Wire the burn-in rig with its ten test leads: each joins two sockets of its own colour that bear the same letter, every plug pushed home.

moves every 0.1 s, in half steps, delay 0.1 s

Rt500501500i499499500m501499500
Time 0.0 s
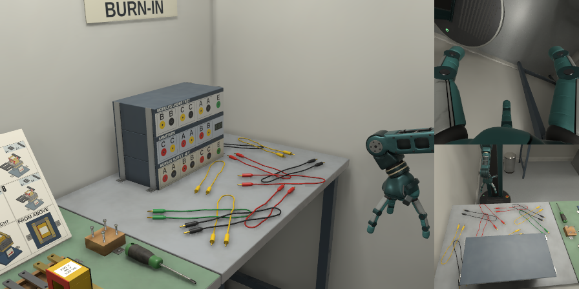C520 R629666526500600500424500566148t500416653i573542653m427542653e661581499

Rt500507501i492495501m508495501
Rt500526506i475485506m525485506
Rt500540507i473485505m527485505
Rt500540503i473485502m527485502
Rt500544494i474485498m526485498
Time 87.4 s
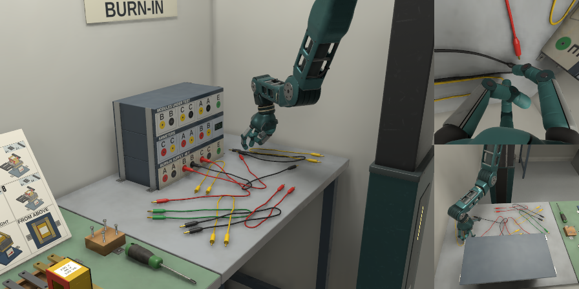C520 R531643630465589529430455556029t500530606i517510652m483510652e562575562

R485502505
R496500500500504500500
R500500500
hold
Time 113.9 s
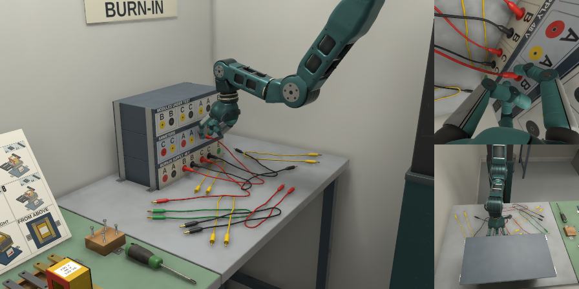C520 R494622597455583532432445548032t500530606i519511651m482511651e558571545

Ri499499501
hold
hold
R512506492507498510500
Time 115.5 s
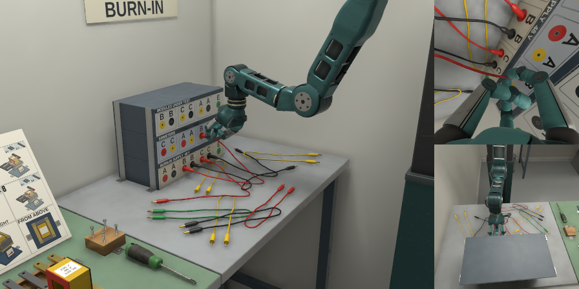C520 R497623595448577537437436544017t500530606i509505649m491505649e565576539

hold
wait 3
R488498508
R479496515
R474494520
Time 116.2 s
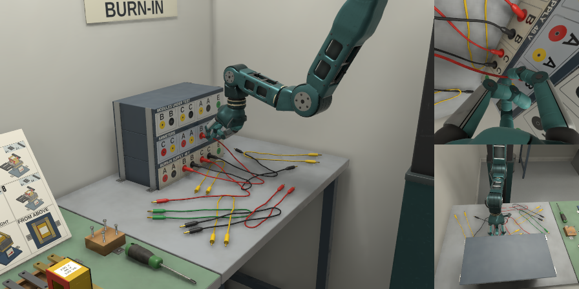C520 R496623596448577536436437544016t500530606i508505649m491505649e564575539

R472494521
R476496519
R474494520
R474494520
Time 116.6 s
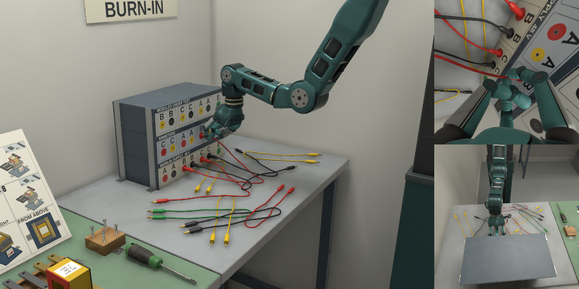C520 R495623596449578536436438545016t500529606i508505649m491505649e562574541

hold
hold
R482496513
R489498510
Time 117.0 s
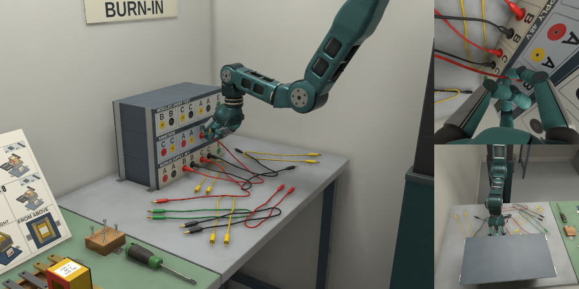C520 R495623596449578536436438545016t500530606i508505649m491505649e562574541

R496498504
R499500503
R499500503
hold
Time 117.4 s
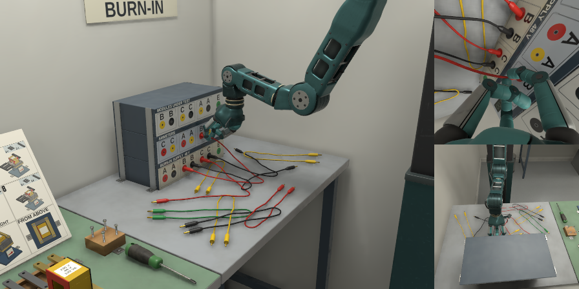C520 R495623596448577536437436544016t500530606i508505649m491505649e563575540

hold
hold
Ri496497495m505497495
Ri511506499m489506499
Ri511506498m489506498
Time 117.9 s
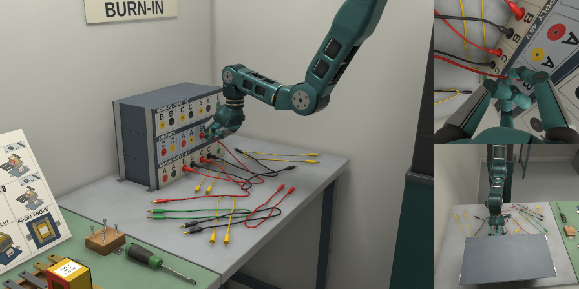C520 R495623596448577536437436544018t500530606i509505648m491505648e564575540

Ri511506498m489506498
Ri507504502m493504502
Ri501500504m499500504
Ri497498504m503498504
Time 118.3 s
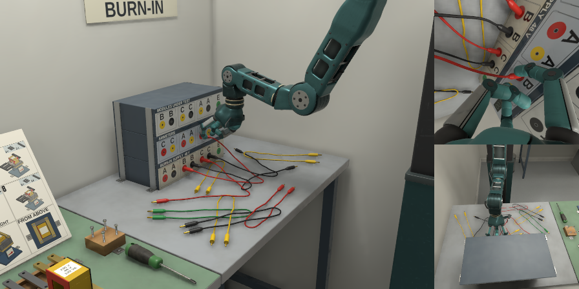C520 R495623597447577537437436544036t500530606i521512648m479512648e563575540

Ri496498503m504498503
hold
hold
hold
R516478487504500504500m501500501
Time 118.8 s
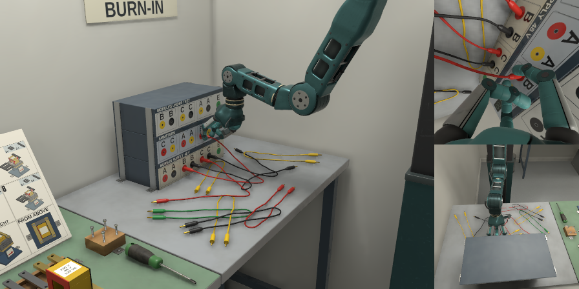C520 R495623597448577537437436544030t500530606i518510652m482510652e564575540

R526458476506498508500i500500501
R513462455503494505500
R488480437500488500500
R468504422498484496500
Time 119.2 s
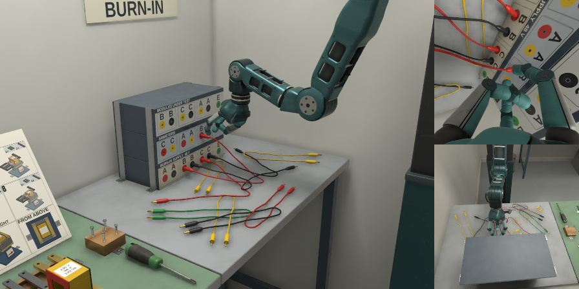C520 R498617591444574537438433541030t500529606i518510653m483510653e568578535

R458522416497480495500
R457530414497478495500
R457530414497476495500
R458528416496474493500
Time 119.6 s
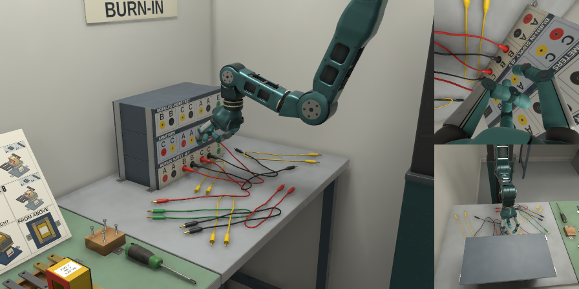C520 R490620573442576528431435532030t500530606i518510653m483510653e567579530

R458526416496472491500
R455528415496472491500
R453528416497474490500
R455528415497474490500
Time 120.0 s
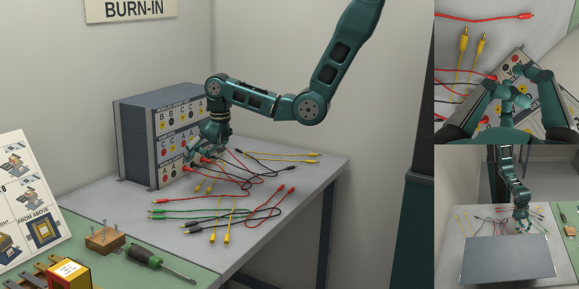C520 R481626554443581515422441519030t500530606i518510653m483510653e561577526

R455528415497476490500
R455530415498478492500
R458530416499478494500
R463534427497482495500
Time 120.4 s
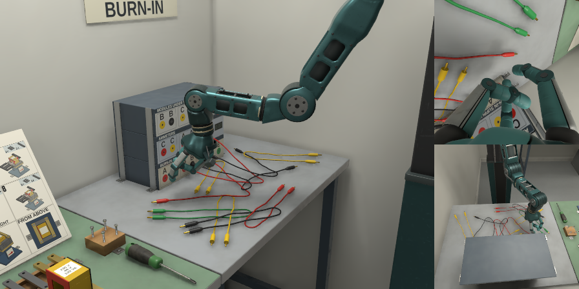C520 R471633535447585504415447505030t500530606i518510653m483510653e551573522

R470536441498488496500
R481538462499492498500
R491534482499496498500
R498520496
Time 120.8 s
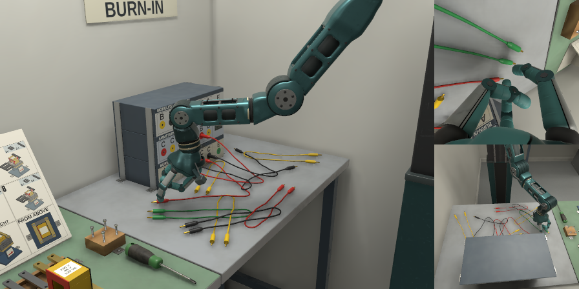C520 R464641521449586498414449496030t500530606i518510653m483510653e542568518

hold
hold
hold
R500516500
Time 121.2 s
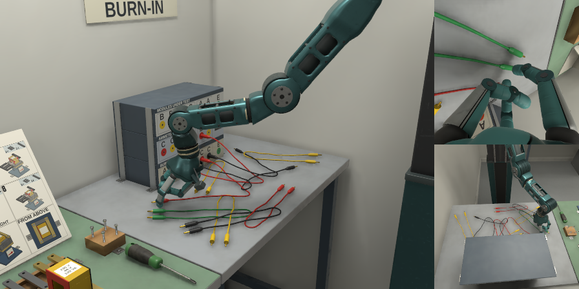C520 R464644521450587498414450496030t500529606i518510653m483510653e541567518

R500532500
R500528500
R500518500
R500510500
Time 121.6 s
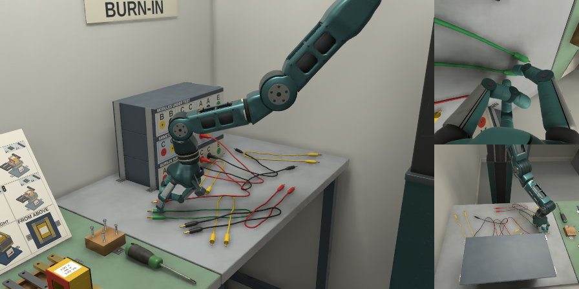C520 R464649521450587498414450496030t500530606i518510653m483510653e538565518

R500504500
R500502500
hold
hold
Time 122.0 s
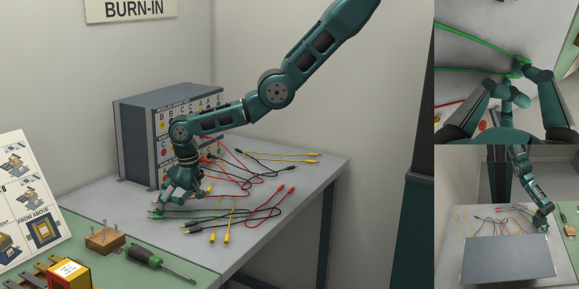C520 R464650521450587498414450496030t500529606i518510653m483510653e537564518

R500500500m500500499
R500500500500498500500
hold
Ri499499499
hold
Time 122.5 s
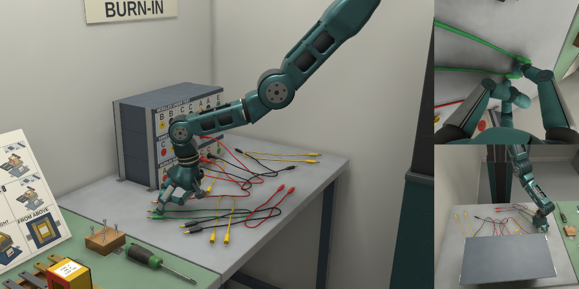C520 R464650521450587497414450495030t500529606i518510653m483510652e537564518

Rm500500501
R500498500
Ri501500501
hold
Ri490495501m508495500
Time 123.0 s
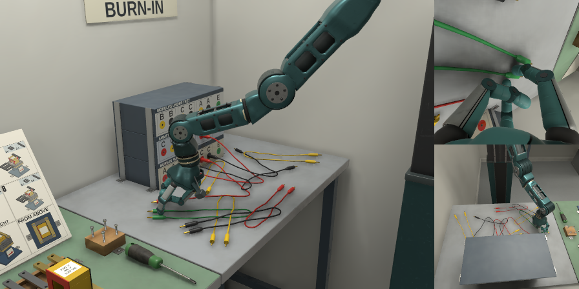C520 R464650521450587497414450495029t500530606i517510652m483510653e538564518

Ri478487486m522487486
Ri478487486m522487486
Ri478488484m521488484
Ri479488484m521488484
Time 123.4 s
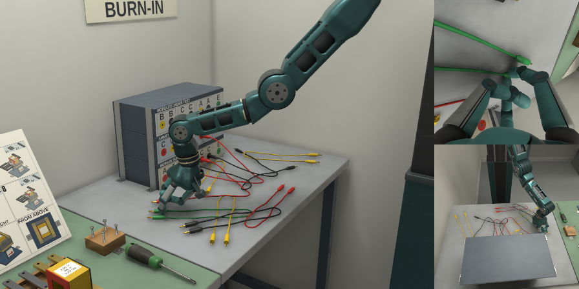C520 R464650521450586497414450495019t500529606i510506651m490506651e538564518

hold
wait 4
R517486503501500502500
R535470503500500504500
R550462506501500506500
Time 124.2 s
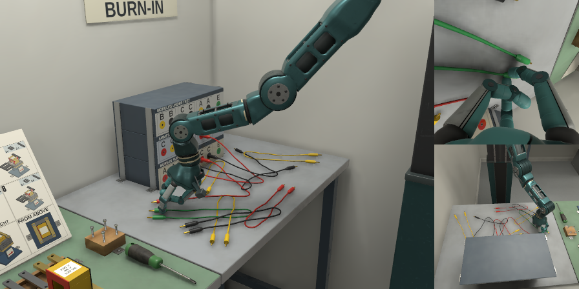C520 R465649521450586497414449495019t500530606i510506651m490506651e541567518

R568456511500500509500
R583456514500500509500
R591458517500500509500
R594460518502500508500
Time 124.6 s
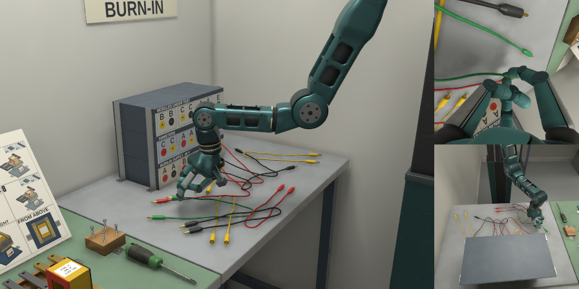C520 R479640523445583498417445495019t500529606i510506651m490506651e562578518

R593462520502500508500
R593464525503500505500
R593468534503500505500
R590474545503500505500
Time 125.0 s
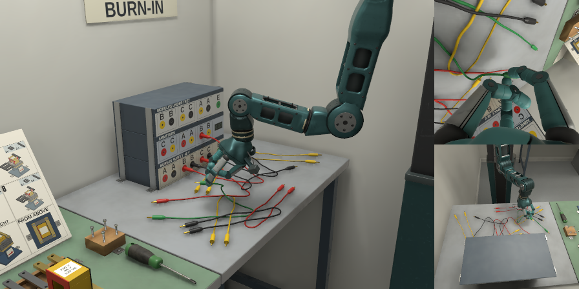C520 R499631528440580499420440494019t500530606i510506651m490506651e584583516

R582482557504502503500
R576490567504502500500
R568496573504500496500
R562500579504500494500
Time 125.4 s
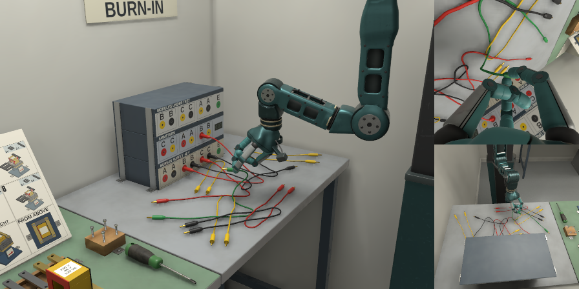C520 R518627540438579500421439493019t500530606i510506651m490506651e598583512

R561502581504502494500
R561502581504502496500
R561500581504500496500
R562500583504500494500
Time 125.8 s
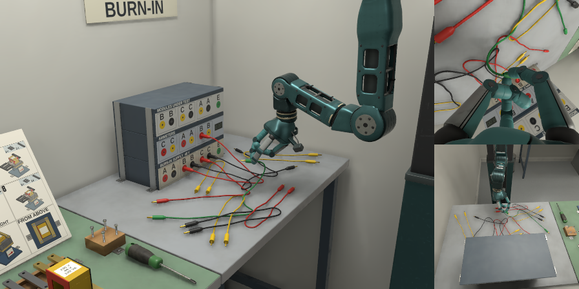C520 R531627557441581502419441492019t500529606i510506651m490506651e598583510

R562502583501502493500
R562502583501502493500
R562502583501502493500
R561502581499502494500
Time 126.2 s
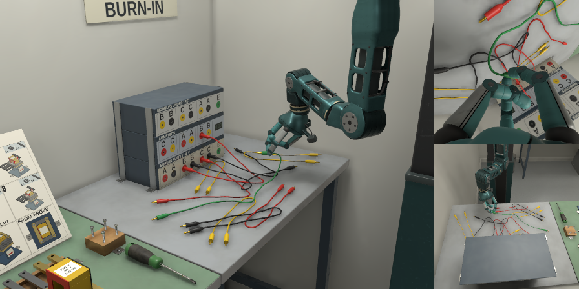C520 R545627575444583503417445492019t500530606i510506651m490506651e592584515

R563502580497508495500
R563502580497516495500
R561502581498522496500
R545504576498524496500
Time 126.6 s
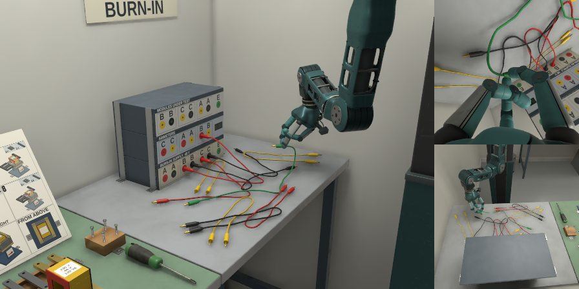C520 R559628593447585504415447498019t500529606i510506651m490506651e589583527

R493512553496526497500
R441520525496528497500
R411520496497528499500
R403520477497528499500
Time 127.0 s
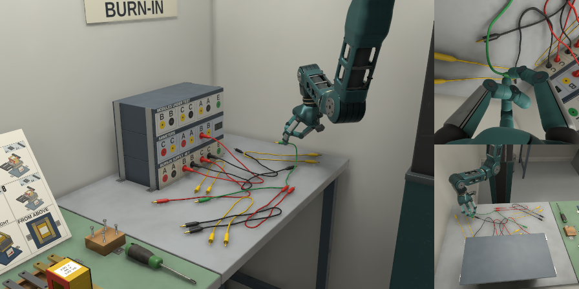C520 R559630605450586512416449516019t500530606i510506651m490506651e587581537

R408528472497528499500
R413534483498526501500
R415534514500526500500
R417530539498524501500
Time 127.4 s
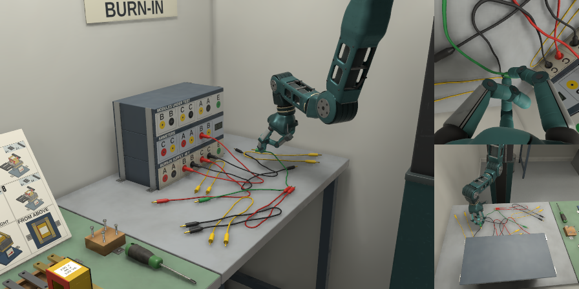C520 R539636601454587520420450534019t500530606i510506651m490506651e581580536

R420524549498520501500
R427518546500518500500
R442510536500512500500
R457506526500506500500
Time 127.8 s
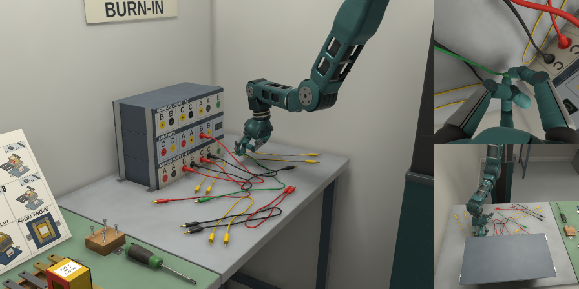C520 R521642610458587527427450547019t500529606i510506651m490506651e569573549

R470504520
R480504514
R490502507
hold
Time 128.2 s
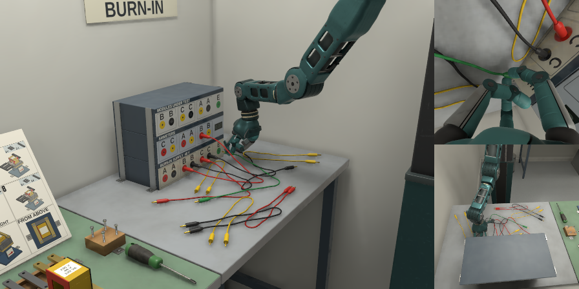C520 R514643615459587528428451549019t500530606i510506651m490506651e562567556

hold
hold
hold
R500500500500502500500
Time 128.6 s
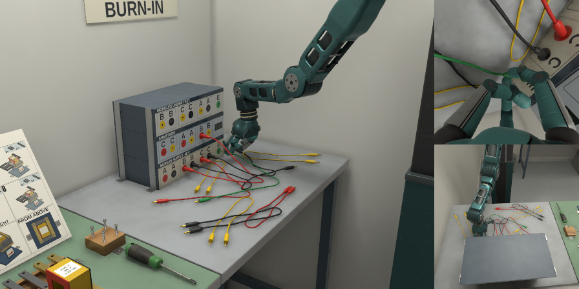C520 R513643615459587528428450549019t500529606i510506651m490506651e562567556

R493500504497508499500
R487500506496510496500
R489498505498508496500
R495500503
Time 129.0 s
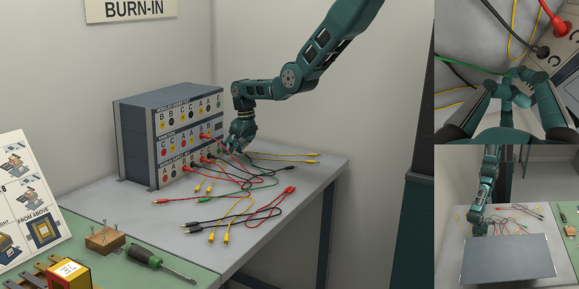C520 R512643616462588529430453553019t500530606i510506651m490506651e559564558

R496500502
hold
R499500503
R497500504
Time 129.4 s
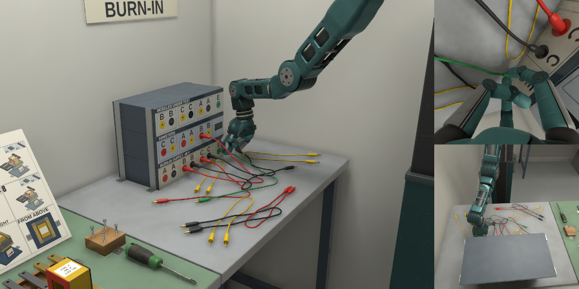C520 R511643616463588529431453554019t500530606i510506651m490506651e558563559

hold
R495498503
hold
hold
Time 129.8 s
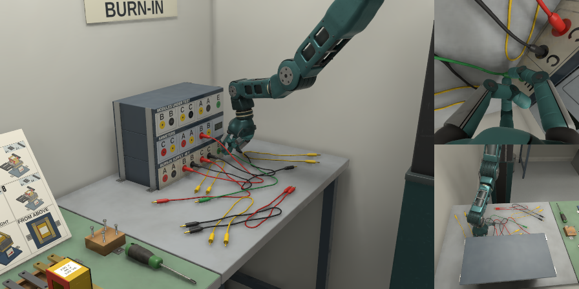C520 R511643617463588529430453554019t500530606i510506651m490506651e558563560

R499500503
hold
hold
hold
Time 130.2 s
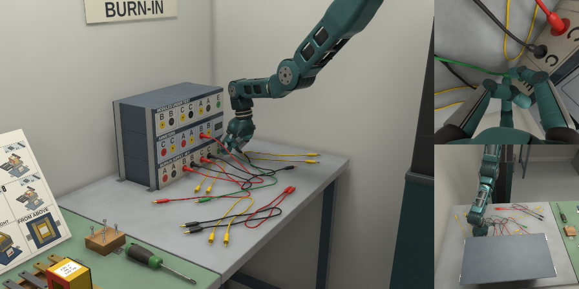C520 R510643617462588529430452554019t500530606i510506651m490506651e558562560

hold
hold
hold
R496500504
R492500506
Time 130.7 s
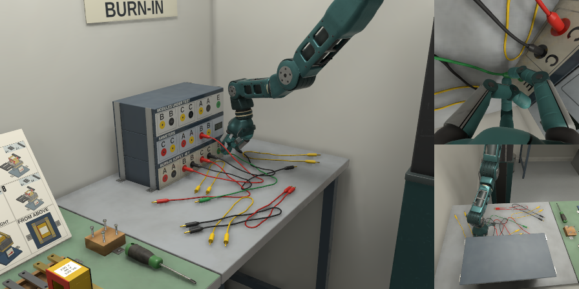C520 R510643617462588529430453554019t500529606i510506651m490506651e558562560

R488500508500500500500
R489500510
hold
R496498504
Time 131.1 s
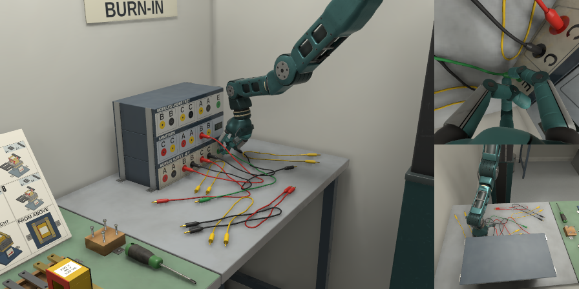C520 R509644618463588529430453554019t500530606i510506651m490506650e555559563

hold
hold
hold
hold
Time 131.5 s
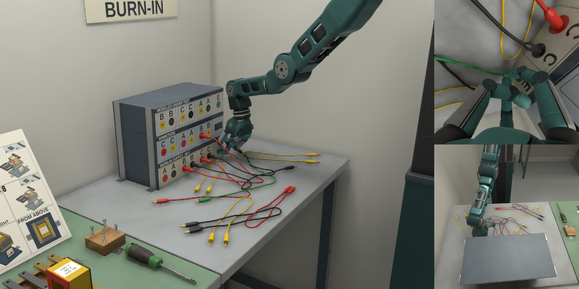C520 R509643618463588529430453554019t500529606i510506651m490506650e555559563

hold
hold
hold
Ri486492490m514492490
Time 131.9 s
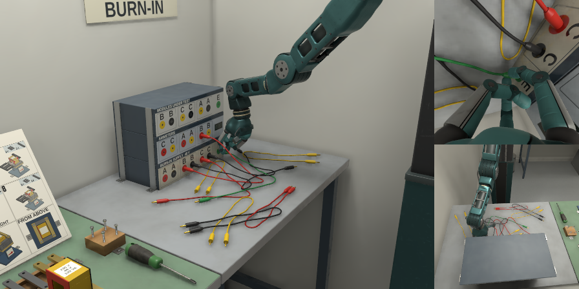C520 R509643618463588529430453554019t500530606i510506651m490506650e555559563

Ri511506498m489506498
hold
Ri511506498m489506498
Ri506503502m494503502
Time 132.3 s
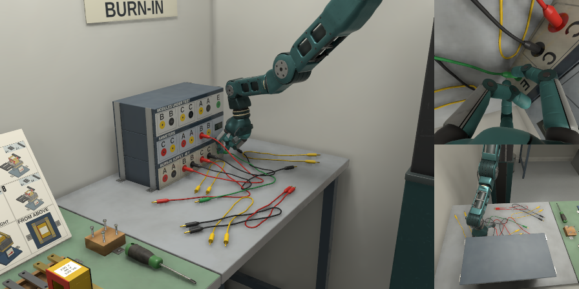C520 R508643619463588529430453554031t500530606i518510648m482510648e555558563

Ri500500504m500500504
Ri497498504m503498504
hold
Rm503498501
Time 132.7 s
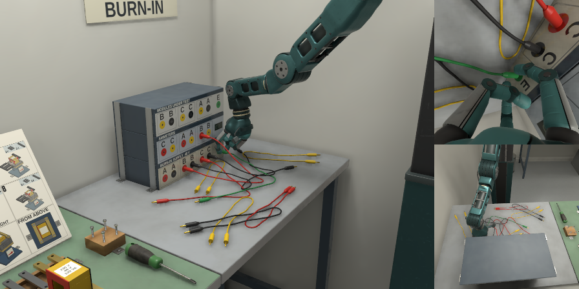C520 R508643618463588529430453554033t500530606i519511652m480511652e555559563

Ri498499500
hold
hold
R505504497506496508500
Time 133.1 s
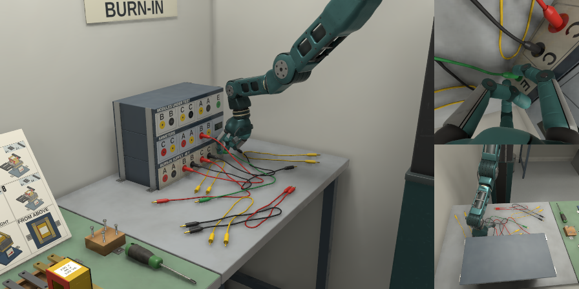C520 R508643618463588529430453554030t500529606i517510652m483510652e555559563

R511508495513494518500
R516508492516494523500
R514504493515494521500
R509504496509496513500
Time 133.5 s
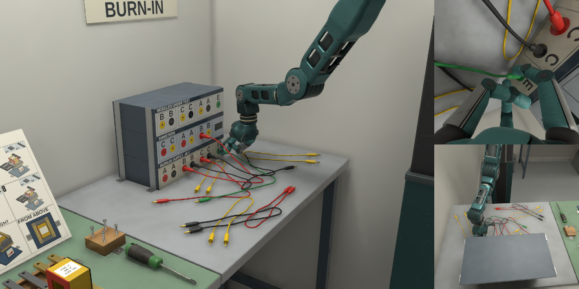C520 R510645617450580535435439546030t500530606i517510652m483510652e563568555

R502502499
hold
hold
Ri491495500m508495500
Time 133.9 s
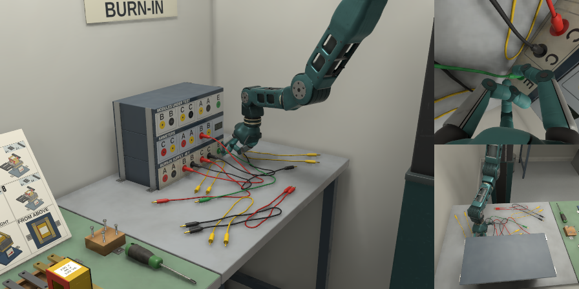C520 R511645617447577536437436544030t500529606i517510652m483510652e566571552

Ri478488487m522487487
Ri478487486m522487486
Ri479488484m521488484
Ri479488484m521488484
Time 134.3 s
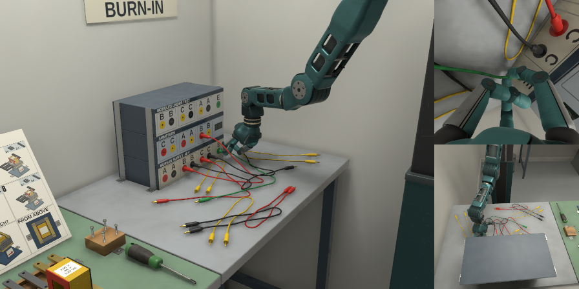C520 R511645617447577536437436544018t500530606i510506650m491505650e566571552

hold
hold
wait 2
R490498507
R481496516
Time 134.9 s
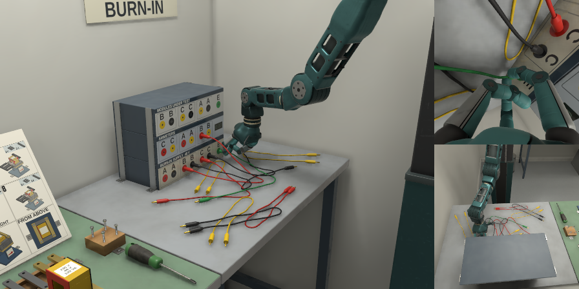C520 R511645617447577536437436544017t500530606i509505650m491505650e566571552

R475492522503500501500
R475492522
R475490522
R473490522
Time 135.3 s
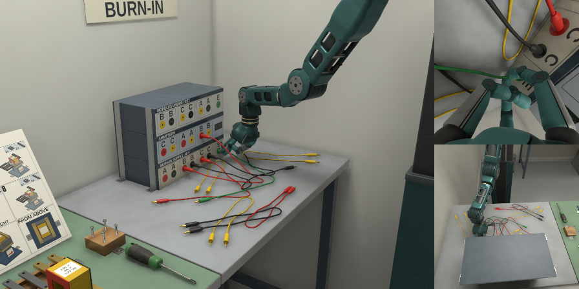C520 R510645618448578535436437545017t500530606i509505649m491505649e564568555

hold
hold
hold
R484494517
R491496509
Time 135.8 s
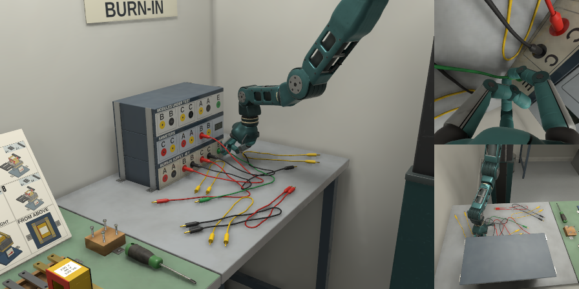C520 R509645618449578535436438545017t500530606i509505649m491505649e563568555

R496498504
R501498502
R501498502
hold
